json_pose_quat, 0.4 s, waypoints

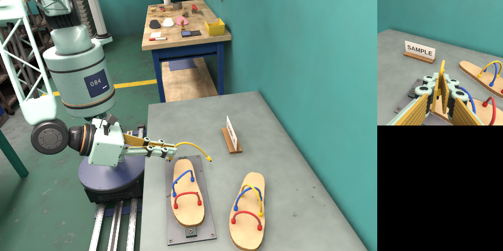R 829 -215 929, 46 74 -49, 85 -53 0, 6. Base. Camera 1294 -630 1465, -54 61 -59, 79 61 -9
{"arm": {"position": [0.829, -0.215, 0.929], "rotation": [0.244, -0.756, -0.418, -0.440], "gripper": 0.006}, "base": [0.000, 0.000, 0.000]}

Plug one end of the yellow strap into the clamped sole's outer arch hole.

{"arm": {"position": [0.846, -0.245, 0.894], "rotation": [0.257, -0.713, -0.328, -0.564], "gripper": 0.000}}
